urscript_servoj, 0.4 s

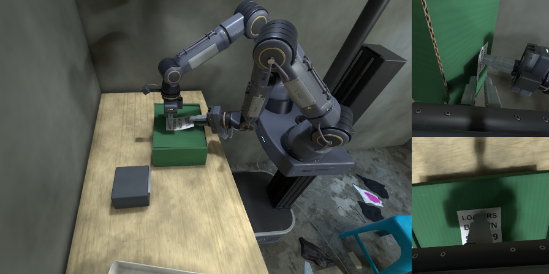R joints -35 63 -26 66 5 61 18, 569 -6 946, 1 -1 -100, 1 -100 1, 0. L joints -25 56 -3 132 9 -73 80, 478 4 961, 89 -33 -33, 35 0 94, 13. Torso joints 567. Base. Camera 565 637 1515, -16 -69 -71, -99 12 11
servoj([-0.6158, 1.1031, -0.4621, 1.1521, 0.0866, 1.0618, 0.3077]) # right
rq_move(255) # right
servoj([-0.4285, 0.9839, -0.0459, 2.3072, 0.1561, -1.2806, 1.4001]) # left
rq_move(224) # left
set_torso([0.567])
set_base([0.000, 0.000, 0.0000])

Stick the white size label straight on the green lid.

servoj([-0.6049, 1.1044, -0.4532, 1.1515, 0.0904, 1.0652, 0.2943]) # right
servoj([-0.4471, 0.9218, -0.0215, 2.4675, 0.1897, -1.3784, 1.4030]) # left
